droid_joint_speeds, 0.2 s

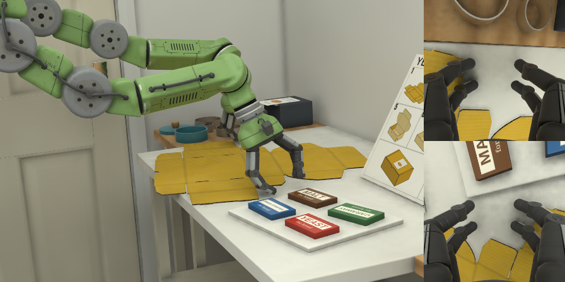R joints 0 -1 41 57 138 92 -24, 603 -260 29, 33 -25 -91, -94 0 -34, 55, tips 18 -35 146, 18 36 147, -18 33 146, -18 -36 147. L joints -3 37 16 30 141 77 -11, 719 229 29, 33 25 -91, 94 0 34, 55, tips 18 36 147, 18 -35 146, -18 -33 146, -18 35 146. Torso joints 798. Base. Camera 11 -1593 467, 30 92 -23, 94 -33 -7

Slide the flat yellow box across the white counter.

[0.00, 0.00, 0.00, 0.00, 0.00, 0.00, 0.00, 0.56, 0.000, 0.000, 0.000, 0.000, 0.000, 0.000, 0.000, 0.005, -0.002, 0.000, 0.000, 0.000, 0.00, -0.06, 0.04, 0.04, 0.00, 0.03, -0.02, 0.56, 0.000, 0.000, 0.000, 0.000, 0.000, 0.000, 0.000, -0.012, 0.000, 0.000, 0.000, 0.000, -0.001, 0.000, 0.000, 0.00]
